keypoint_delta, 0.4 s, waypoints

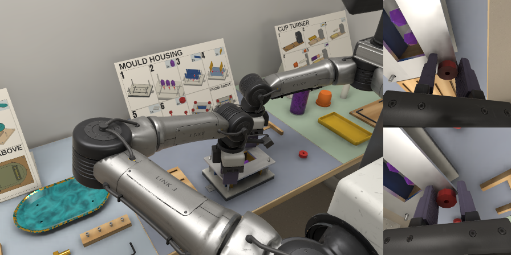R 170 611 778, 0 100 0, -6 0 100, 31. L 94 611 624, 0 100 0, 6 0 -100, 31. Base. Camera 693, -1 59 81, 100 1 0

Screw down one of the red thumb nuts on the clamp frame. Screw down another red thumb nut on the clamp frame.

R513500502517500503484500496 L487500497517500506484500499
